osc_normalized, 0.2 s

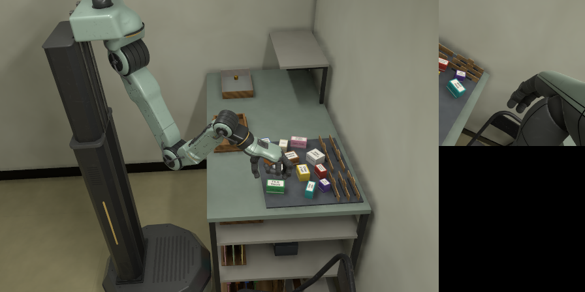R 547 -289 249, 10 -5 -99, 98 -18 11, 75, tips 20 8 149, 31 101 150, 8 104 150, -13 48 80. Base. Camera 359 -1313 1178, 1 79 -61, 100 -5 -5

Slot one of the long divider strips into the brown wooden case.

[0.190, 0.263, -0.049, 0.024, 0.074, 0.117, 0.03, 0.000, 0.042, 0.000, -0.003, -0.043, 0.000, 0.000, -0.044, 0.000, 0.000, 0.000, 0.000, 0.000, 0.000, 0.000]
